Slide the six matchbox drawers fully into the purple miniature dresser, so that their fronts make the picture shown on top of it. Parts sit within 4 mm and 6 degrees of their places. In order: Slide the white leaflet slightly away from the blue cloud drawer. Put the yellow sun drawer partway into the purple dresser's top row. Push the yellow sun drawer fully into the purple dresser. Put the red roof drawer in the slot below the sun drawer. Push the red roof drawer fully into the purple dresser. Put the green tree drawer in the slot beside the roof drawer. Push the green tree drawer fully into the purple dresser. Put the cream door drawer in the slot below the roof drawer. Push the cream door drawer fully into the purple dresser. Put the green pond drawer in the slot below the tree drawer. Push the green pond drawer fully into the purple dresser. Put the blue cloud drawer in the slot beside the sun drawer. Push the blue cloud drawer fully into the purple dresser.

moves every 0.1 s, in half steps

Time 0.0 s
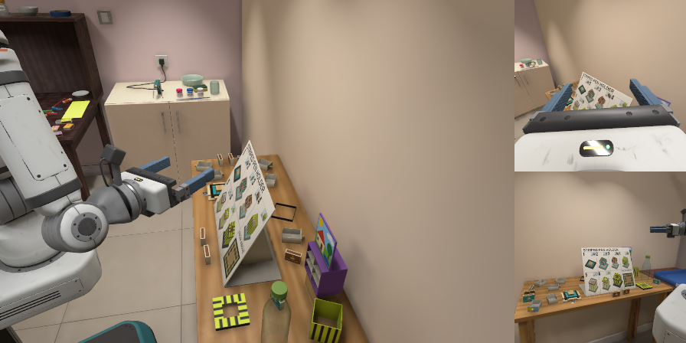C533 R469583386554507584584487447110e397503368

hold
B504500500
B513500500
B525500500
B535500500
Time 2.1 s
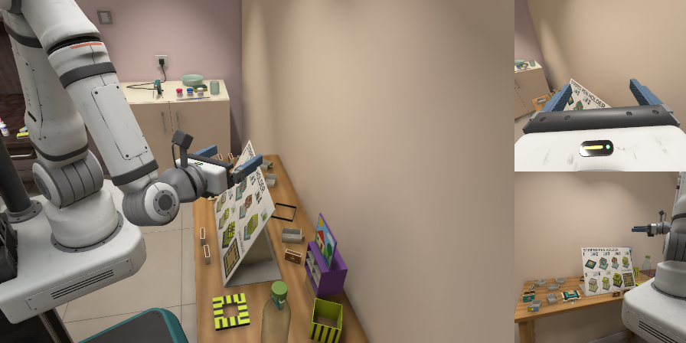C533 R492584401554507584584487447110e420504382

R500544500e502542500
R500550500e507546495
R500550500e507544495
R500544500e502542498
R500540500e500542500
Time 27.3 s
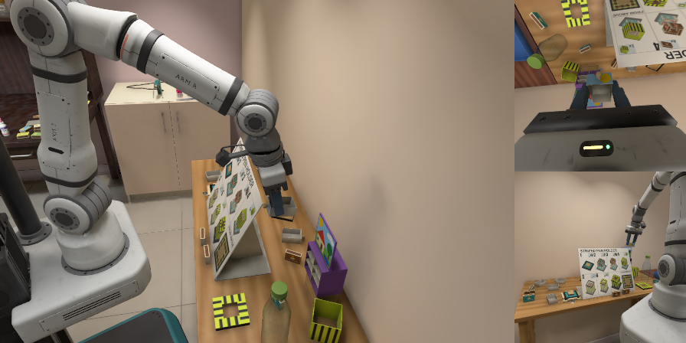C533 R517614388521598504483500598041e420521396

R534612465
R523618483498498502500
R516606497499500504500
R511584504498500509500
R513552505497500515500
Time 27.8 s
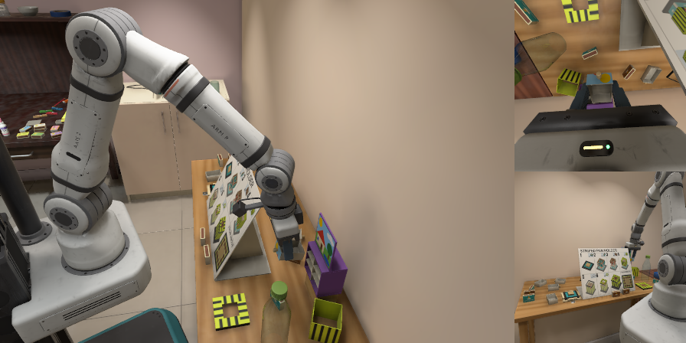C533 R523642384516599503481500598041e441528393

R518528507496500519500
R515512505497500515500
R509502502498500509500
R502498500
hold
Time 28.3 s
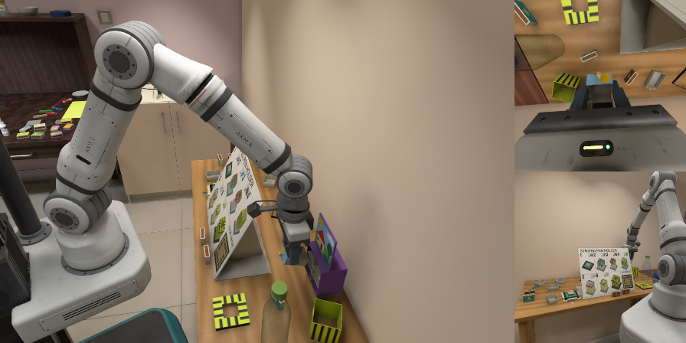C533 R526645384505600501481500598041e449532393

hold
hold
R506498501500500502500
R515498503
R519496502
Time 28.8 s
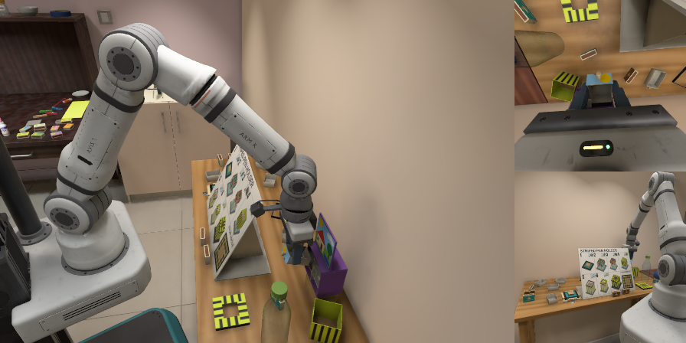C533 R528645385504600501481500598041e450533393

R515494503
R509494502502502489500
R506494501504502479500
R506496501506500470500
R508498500505498466500
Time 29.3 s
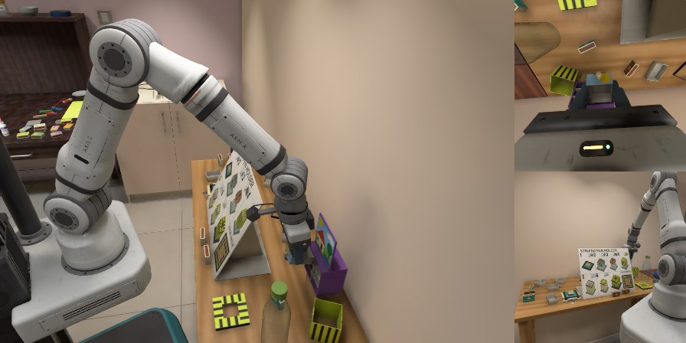C533 R529645385519598504481500598041e447532393

R513502502505500466500
R515504503505500473500
R513504502503500483500
hold
hold
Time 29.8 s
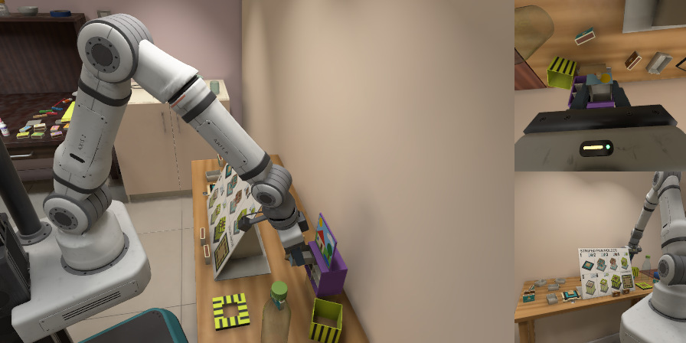C533 R530646385533594506481500598041e444530392

R510500500
R515498501
R521498504
R523500504
R521500504
